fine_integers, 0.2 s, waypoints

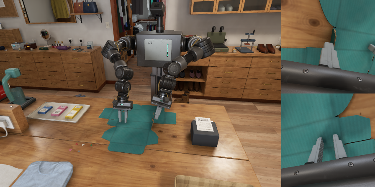R 693 -107 17, 27 2 -96, 9 -100 0, 24. L 676 96 61, 27 -23 -93, 2 -97 25, 0. Base. Camera 1479 244 638, -85 -25 -46, -27 96 -3
69274,-10683,1689,-30994,-1326,-4201,2378,67557,9597,6122,28660,779,3979,0,0,0,0

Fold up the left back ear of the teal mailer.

69207,-10709,872,-31027,-1372,-4069,2403,67830,8011,6201,28649,775,3955,31,-3,0,7
